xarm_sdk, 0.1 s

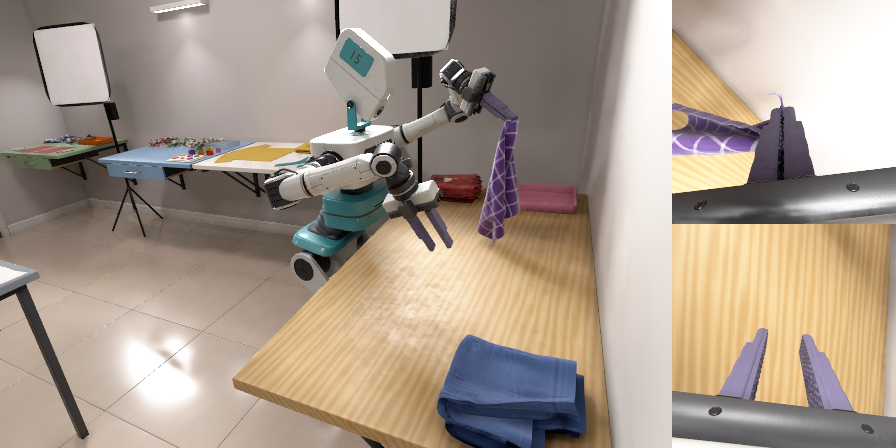R 527 -404 919, 36 34 -87, 93 -2 37, 37. L 596 -53 1164, 80 -38 -47, 39 -28 88, 2. Base. Camera 862 -1292 1369, -54 75 -38, 83 56 -8
right.set_servo_cartesian([527.3, -404.1, 918.8, 156.8, -18.9, 96.5])
right.set_gripper_position(248)
left.set_servo_cartesian([596.4, -52.5, 1164.0, 118.2, -4.2, 62.4])
left.set_gripper_position(15)
base.move(0.0, 0.0, 0.0)

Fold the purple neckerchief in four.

right.set_servo_cartesian([527.5, -404.1, 918.8, 156.8, -18.9, 96.5])
left.set_servo_cartesian([598.3, -55.8, 1193.2, 114.0, -4.6, 62.7])
base.move(0.0, 0.1, 0.0)
